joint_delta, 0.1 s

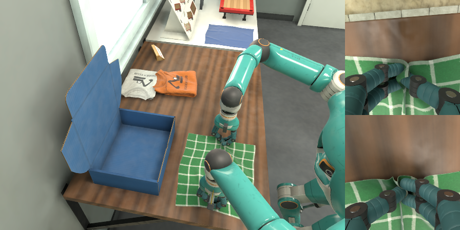R joints 124 54 -82 103 100 -86 -98, 495 -71 15, -3 0 -100, -99 12 3, 0, tips 0 -4 142, 12 5 144, -12 5 144. L joints 123 71 -87 102 -77 84 49, 523 196 15, -4 0 -100, 99 -14 -4, 0, tips 0 5 142, 12 -6 144, -12 -7 144. Torso joints 316. Base. Camera 594 598 825, 11 -69 -72, -98 -17 1

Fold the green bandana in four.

R508503508497509488489500t500525483i500480489m500480488 L510505506504504509514500t500476484i500518491m500521489 B500500500
